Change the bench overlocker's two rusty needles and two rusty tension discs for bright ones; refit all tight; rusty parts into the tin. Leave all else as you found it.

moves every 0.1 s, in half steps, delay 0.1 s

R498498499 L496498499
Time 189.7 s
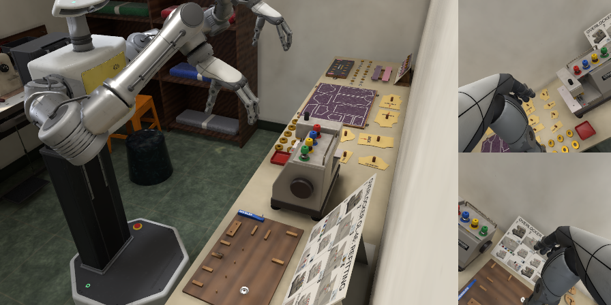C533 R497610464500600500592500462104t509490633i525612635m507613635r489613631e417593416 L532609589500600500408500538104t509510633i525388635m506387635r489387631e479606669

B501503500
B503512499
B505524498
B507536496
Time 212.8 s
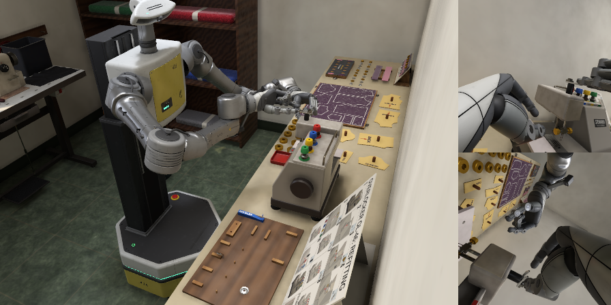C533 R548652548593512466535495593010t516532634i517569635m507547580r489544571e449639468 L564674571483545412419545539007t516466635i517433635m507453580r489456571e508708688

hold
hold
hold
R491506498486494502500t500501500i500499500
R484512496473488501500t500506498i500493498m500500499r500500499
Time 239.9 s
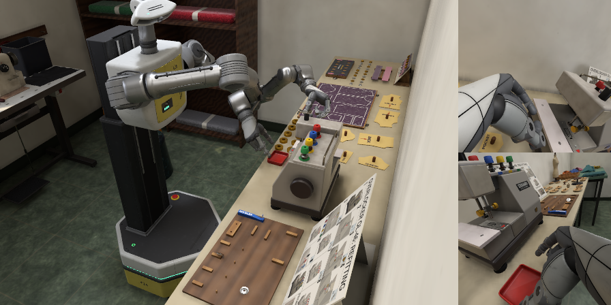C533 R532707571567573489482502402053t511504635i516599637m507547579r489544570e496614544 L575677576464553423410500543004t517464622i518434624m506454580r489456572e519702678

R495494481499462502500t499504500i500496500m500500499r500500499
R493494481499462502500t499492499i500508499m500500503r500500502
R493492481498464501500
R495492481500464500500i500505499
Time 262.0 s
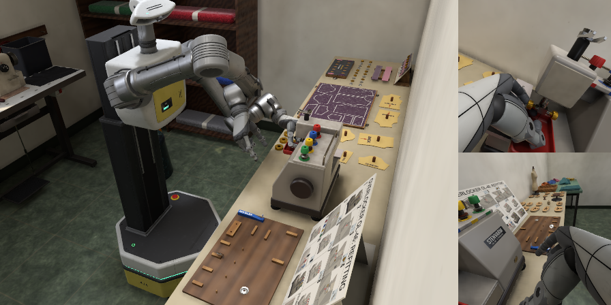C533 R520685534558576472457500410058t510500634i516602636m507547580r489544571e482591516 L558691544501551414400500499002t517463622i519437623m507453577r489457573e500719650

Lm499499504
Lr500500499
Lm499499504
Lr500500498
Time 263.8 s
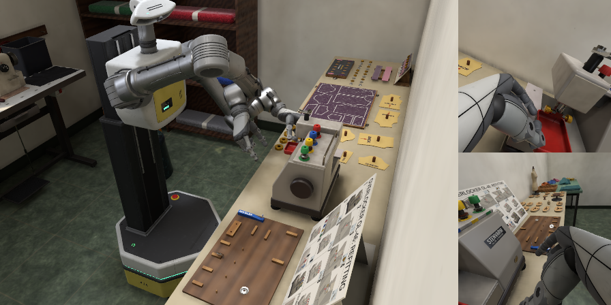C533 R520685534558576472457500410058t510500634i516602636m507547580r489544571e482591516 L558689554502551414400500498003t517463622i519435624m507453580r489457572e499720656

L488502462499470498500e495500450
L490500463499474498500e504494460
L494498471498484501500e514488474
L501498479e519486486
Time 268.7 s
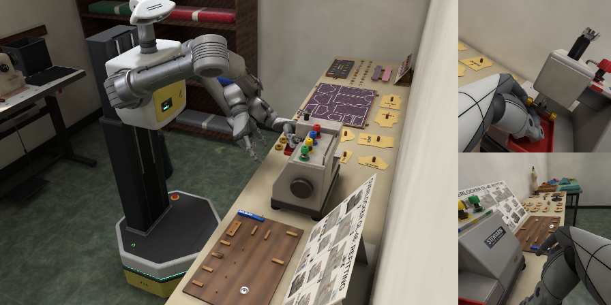C533 R520685534558576472457500410058t510500634i516602636m507547580r489544571e482591516 L557691543520551416403500477000t518459622i519439623m507453575r489458568e502717648

Li499496501m499500504r500500504
Lm499500505r500499504
Lm500499506r499498504
Lm500499506
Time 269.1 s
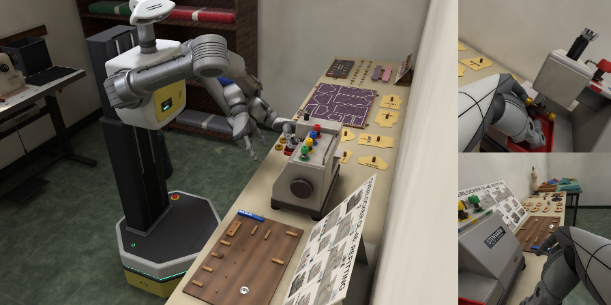C533 R520685534558576472457500410058t510500634i516602636m507547580r489544571e482591516 L557691543520551416403500477002t518462622i519436624m507454578r489457572e502717648

Lm500499507
Lm500498506r500499500
Lm500498506r500500498
hold
L499500504m499498505
L497496513
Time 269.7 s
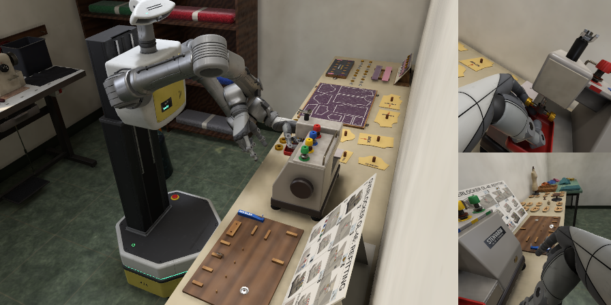C533 R520685534558576472457500410058t510500634i516602636m507547580r489544571e482591516 L557691544520551417403500477002t518462622i518435624m507454581r489456572e502717648

L494496524m499498503
L492494531
L489492536m500500499
L489492536m500500498e500504531
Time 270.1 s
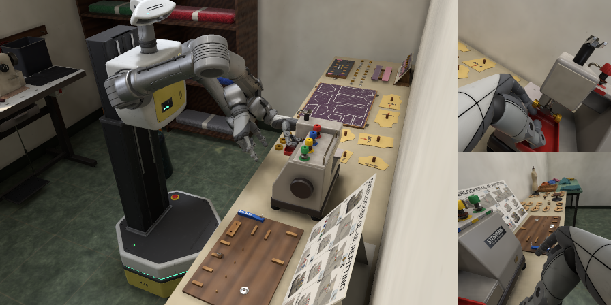C533 R520685534558576472457500410058t510500634i516602636m507547580r489544571e482591516 L556690549520551416403500477003t518462622i518435624m506452585r489456572e501719652

L492496523m500501498
L496498507m500501497
hold
hold
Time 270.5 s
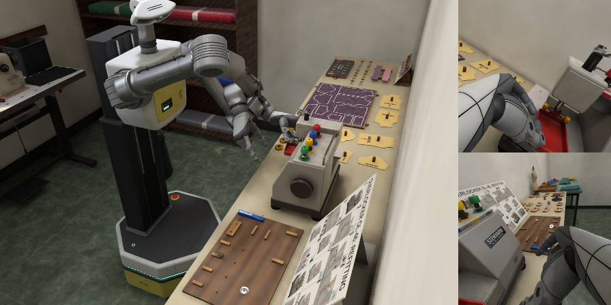C533 R520685534558576472457500410058t510500634i516602636m507547580r489544571e481591516 L555689553520551416403500477002t518462622i519435624m507453582r489456572e501719655

L502500485t500501500
L507502471
L506502467
L505500472t500501500
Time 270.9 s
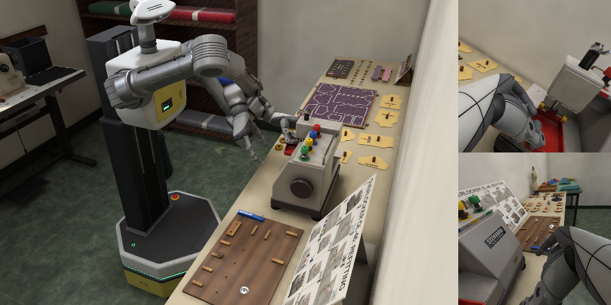C533 R520685534558576472457500410058t510500634i516602636m507547580r489544571e482591516 L556690549520551416403500477003t517463622i518435624m507453581r489456572e501718651

L504498476
L502496483
L501494487
L501494489
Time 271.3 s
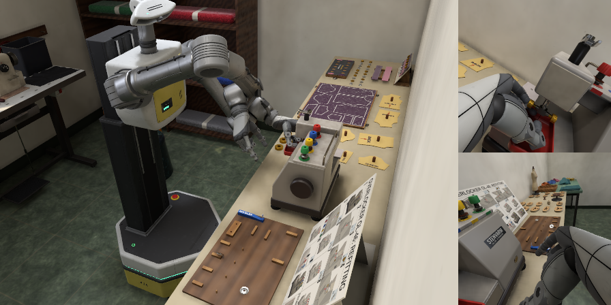C533 R520685534558576472457500410058t510500634i516602636m507547580r489544571e482591516 L557690544520551416403500477003t517464622i518435624m507453581r489456572e502717647

L500496494
hold
hold
hold
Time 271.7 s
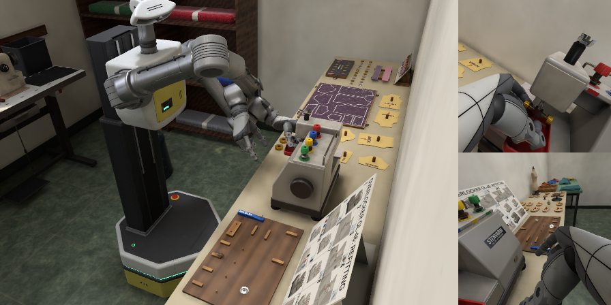C533 R520685534558576472457500410058t510500634i516602636m507547580r489544571e482591516 L558689543520551416403500477003t517464622i518435624m507453581r489456572e502717647

Lt500497500i500504499
Lt501496500i501506499
Lt501496500i501505500
Lt501496500i501505500
Lt500496500i500505500
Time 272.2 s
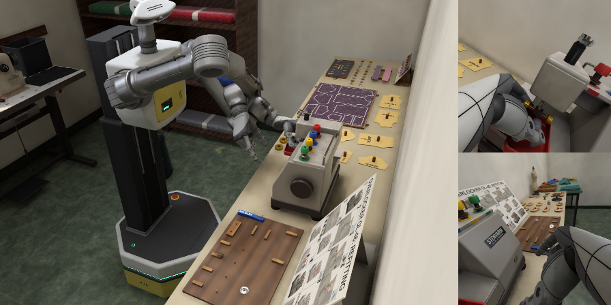C533 R520685534558576472457500410058t510500634i516602636m507547580r489544571e482591516 L558689543520551416403500477000t518460622i520440624m507453580r489456572e502717647

Lt501496500
Lt501496500i499500500
Lt501490496i502511494m500500498r500500498
Lt502481490i505520486m500500496r500500497
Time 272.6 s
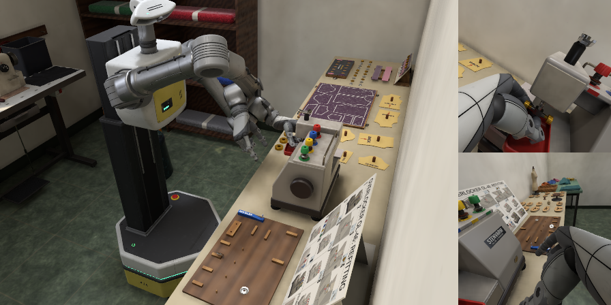C533 R520685534558576472457500410058t510500634i516602636m507547580r489544571e482591516 L558689543520551416403500477000t519456622i519442624m507453580r489456571e502717647

Lt502481490i505521486r500500497
Lt502480490i505520486m500500496r500500497
Lt502476487i505523484m500500497r500500497
Lt503474485i506525481m500500497r500500497
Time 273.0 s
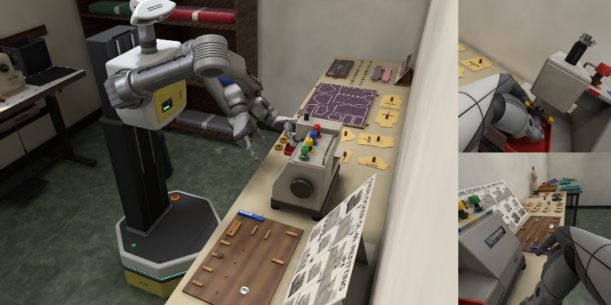C533 R520685534558576472457500410058t510500634i516602636m507547580r489544571e482591516 L558689543520551416403499477000t519454621i520445622m507453575r489456567e502717647

Lt503474485m500500497r500500497
Lt503474485m500500497r500499497
Lt503474485m500500497r500499497
Lt503474485m500500497r500499497
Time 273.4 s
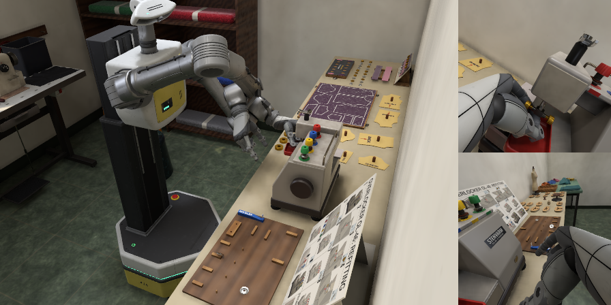C533 R520685534558576472457500410058t510500634i516602636m507547580r489544571e482591516 L558689543520551416403499477000t519454621i520445622m507453571r489455564e502717647

Lt503474485m500500497r500499497
Lt503474485m500499498
L495500497t503474485m500499498r500499498
L497502497t503474485i506524482m500498499r500499499
